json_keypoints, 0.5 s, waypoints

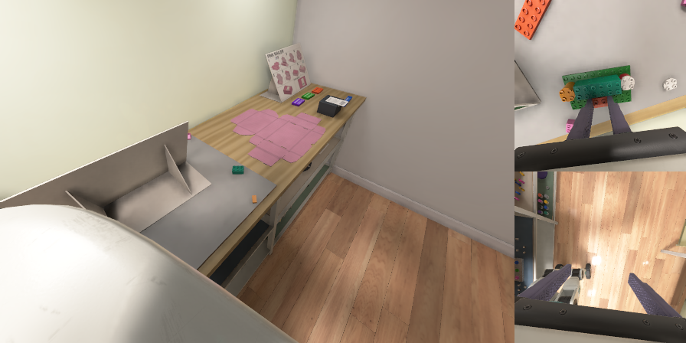R 330 -362 306, 0 0 -100, -16 -99 0, 128. L -52 775 59, 7 17 -98, -92 39 0, 31. Base. Head 30 46. Camera 140 40 563, 60 35 -72, 50 -87 0
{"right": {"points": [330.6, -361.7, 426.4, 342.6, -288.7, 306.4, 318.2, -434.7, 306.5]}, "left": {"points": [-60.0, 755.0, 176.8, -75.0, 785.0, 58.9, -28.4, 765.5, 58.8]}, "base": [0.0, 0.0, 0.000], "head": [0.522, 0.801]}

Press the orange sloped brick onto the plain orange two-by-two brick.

{"right": {"points": [330.5, -361.5, 426.5, 342.5, -288.5, 306.5, 318.1, -434.5, 306.5]}, "left": {"points": [-59.9, 755.1, 159.2, -70.3, 783.1, 41.2, -32.9, 767.4, 41.2]}, "head": [0.520, 0.801]}
